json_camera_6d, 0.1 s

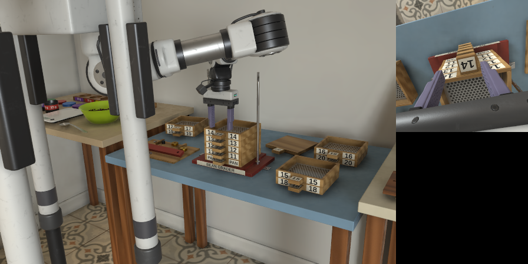R 78 -23 1279, 3 96 28, -81 -14 57, 60. Base. Camera 535, -4 -95 -30
{"arm": {"position": [0.078, -0.023, 1.279], "rotation": [-0.583, 0.241, -0.776, -0.812, -0.137, 0.568], "gripper": 0.060}, "base": [0.000, 0.000, 0.000]}

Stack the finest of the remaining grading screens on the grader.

{"arm": {"position": [0.105, -0.035, 1.246], "rotation": [-0.583, 0.238, -0.777, -0.812, -0.136, 0.567], "gripper": 0.060}, "base": [0.000, 0.000, 0.000]}
